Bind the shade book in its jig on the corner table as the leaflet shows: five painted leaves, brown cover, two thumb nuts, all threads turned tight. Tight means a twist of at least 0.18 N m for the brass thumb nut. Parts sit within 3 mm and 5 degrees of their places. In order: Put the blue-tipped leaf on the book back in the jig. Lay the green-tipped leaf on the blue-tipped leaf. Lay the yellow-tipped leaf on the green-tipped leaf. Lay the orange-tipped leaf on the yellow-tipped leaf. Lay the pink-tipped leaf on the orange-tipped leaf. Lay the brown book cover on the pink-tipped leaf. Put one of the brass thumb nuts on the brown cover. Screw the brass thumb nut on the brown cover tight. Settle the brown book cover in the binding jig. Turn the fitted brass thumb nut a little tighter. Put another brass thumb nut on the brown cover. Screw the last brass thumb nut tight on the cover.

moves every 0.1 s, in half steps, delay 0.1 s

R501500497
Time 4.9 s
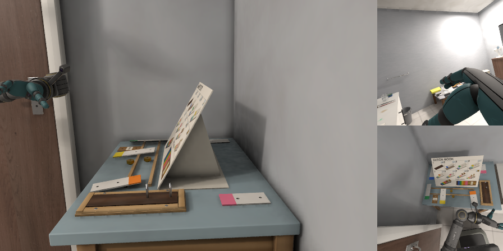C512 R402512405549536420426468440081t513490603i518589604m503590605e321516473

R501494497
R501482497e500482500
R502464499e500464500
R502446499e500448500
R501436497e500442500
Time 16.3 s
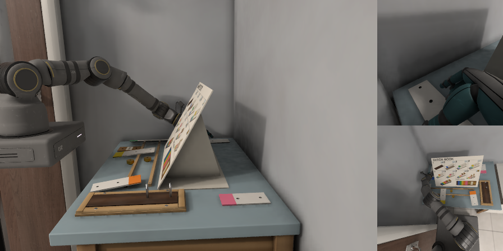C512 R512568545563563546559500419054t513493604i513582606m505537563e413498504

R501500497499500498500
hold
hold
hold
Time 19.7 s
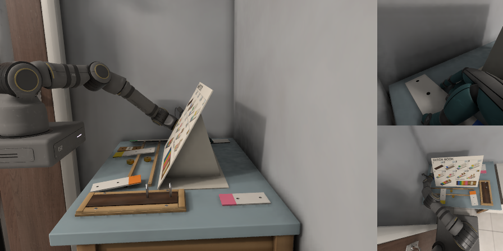C512 R512574544563562547560500420034t513513604i513581606m505537562e412502505

Ri499500499
Rm500500501
hold
Rt500502500
Ri500507498
Rt500503500
Rt500501499i500503499m500500499
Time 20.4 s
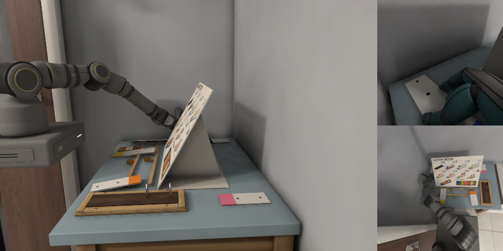C512 R512573544563562547560500420032t513514605i513580606m505537563e412502505

Rt500505499i500497500m500500497
hold
Rm500500497
Rm500500497
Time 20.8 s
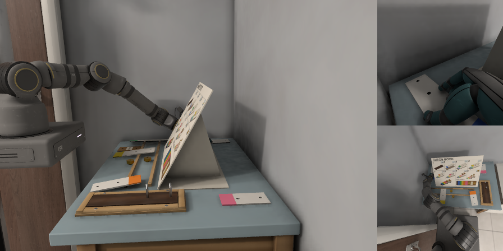C512 R512573544563562547560500420028t513516604i513576607m505537559e412502505

R497500497
R494500496m500500497
R493500494
R493500494m500500497
hold
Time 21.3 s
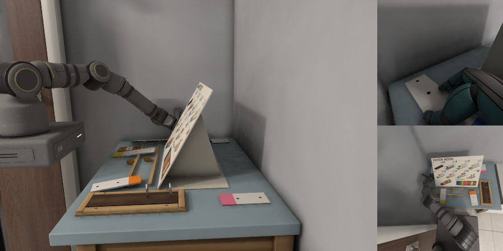C512 R511574543563562547560500420027t513516604i513576607m505537556e411501505

Rm500501498
R499498498
hold
hold
hold
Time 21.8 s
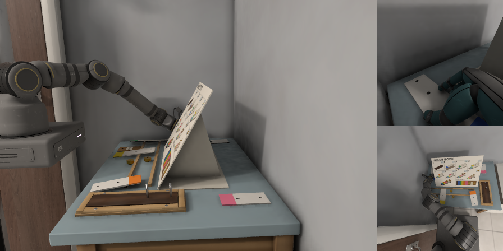C512 R510573543563562547560500420027t513517604i513576607m505538554e411501506

Rt500496501i500504499m500499502
Rt499483502i499508498m500499506
Rt500475500i500511497m500499507
Ri500512497m500500506
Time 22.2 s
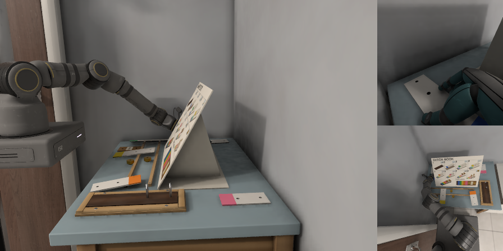C512 R510573543563562547560500420042t513503606i513579607m505536559e411501506

Rt500488498i500511497
Ri500506498m500500502
Ri500501499
hold
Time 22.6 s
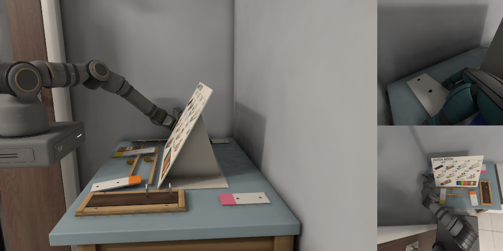C512 R510574543563562547560500420057t513492604i513587605m505537562e411501506

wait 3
R499500498
R499502498
R499504498
hold
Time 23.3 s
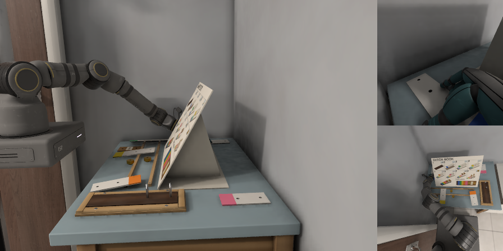C512 R510574543563562547560500420056t513491604i513584606m505536562e411501506

Ri500504499
Ri499505498
Ri499505498
Ri499504498
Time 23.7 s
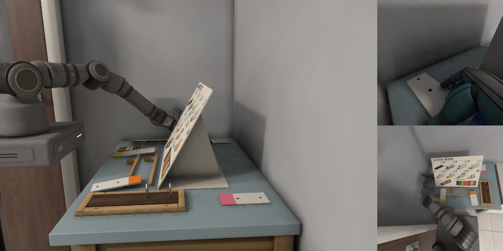C512 R510574543563562547560500420057t513491604i514586605m505536562e411501506

Ri499504498
Rt500506501i499497500
Rt500508501i499495500
Ri499496500
Rt500504500
Rt500503500i499500499
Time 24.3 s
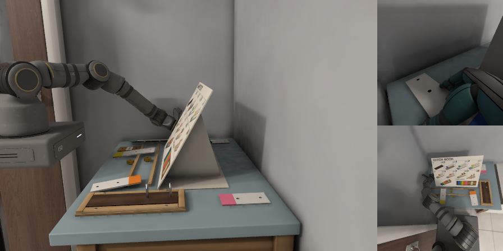C512 R510574543563562547560500420047t513499605i514580606m505536562e411501506

Rt500504500i499501499
Ri499506499
Rt500504500
Rt500503500
Rt500503500
Rt500503500
Rt500503500
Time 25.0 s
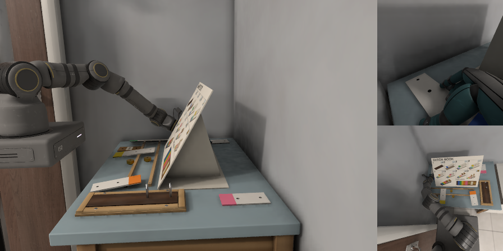C512 R510574543563562547560500420040t513507605i513583606m505536562e411501506

hold
Rt499502500
hold
Rt500502500
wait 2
Rt500502500
Rt500497500
Rt500501500i499498501m500500499
Rt500506499i499493501m500500497
Rt501511499i500489502
Rt501510499i500489502m500500497
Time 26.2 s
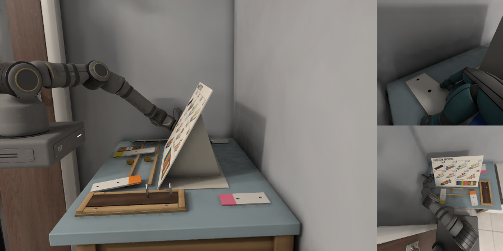C512 R510574543563562547560500420035t513511604i514580606m505537561e411501506

Ri499491501m500500497
Rt499499500i499497500
Rt499499500m500500497
R500502500501500502500t499501500i499496500
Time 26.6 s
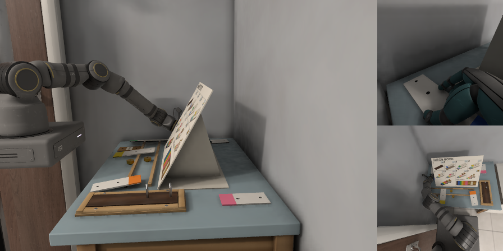C512 R510574543563562547560500420028t514516604i514577607m505537557e411501506

Rt499499500i499499500
hold
hold
R501502502m500500501
hold
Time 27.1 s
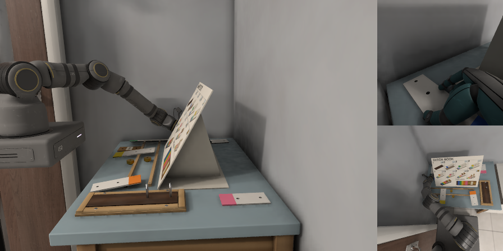C512 R510574543563562547560500420028t514516604i514577607m505537556e411501506

hold
R501502502
hold
hold
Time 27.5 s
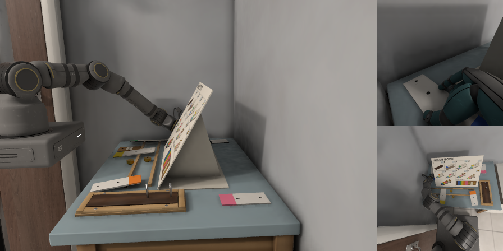C512 R510574543563562547560500420028t514516604i513577607m505537557e411501505

R500502500
R500500500
R500496500
R500492500m500500501
R500490500t500502500i500496500
R499486498t500504500i500495500
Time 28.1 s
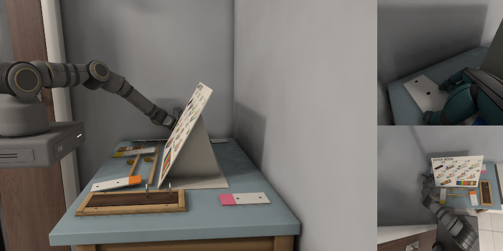C512 R510573544563562547560500420028t513515604i513576607m505537557e411501505

R499486498t500505499i500495499m500500499
R499486498t499498500i499508498m500500501
Rt499502501i499504499m500500505
Ri500501499
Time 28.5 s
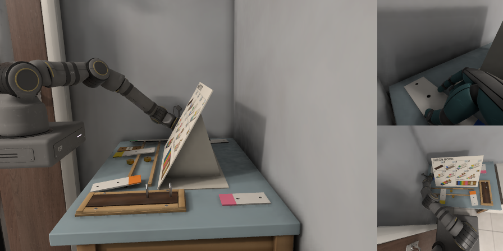C512 R510571543563562547560500420025t513518604i513575606m505537558e411499506

Ri500497500
R501498497t500504500i500497500
Rt500505500i500496500
hold
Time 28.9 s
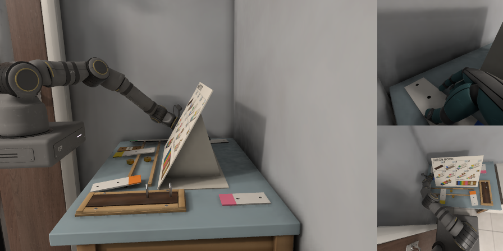C512 R510571543563562547560500420022t513521605i512574606m505537562e411498506

R499500498t500504500i500497500
Rt500504500i500496500
Rt500501500i500498500
Rt500492502i500505501
Rt499477501i500511500
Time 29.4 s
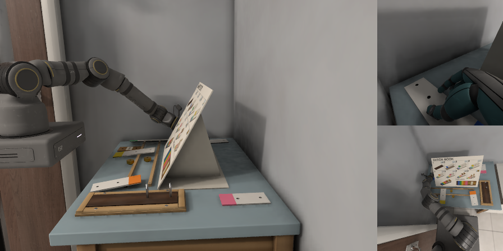C512 R510571543563562547560500420014t513526605i513569606m505537562e411499506

Rt500471500i500517499
Rt500472497
Rt501481496i501509498
Ri500504499
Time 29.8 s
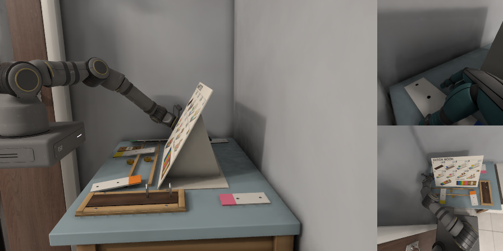C512 R510571543563562547560500420052t512497605i512586605m505537562e411499506

Rt500495499
Ri500503499
Rt500505501i500498500
R489498498499504503500t500510499i500492500
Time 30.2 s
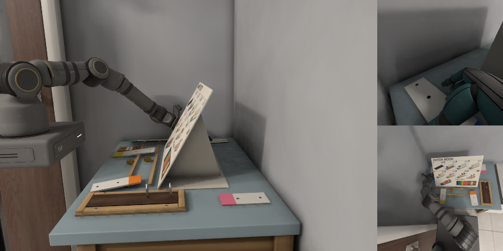C512 R510571543563562547560500420061t513489603i513588604m505537562e411499506

R477498496497510503500i500490496
R475498497497510503500t500507496i500496499
R483500496t500503498i500498498
Rt500506500i500496501m500500499
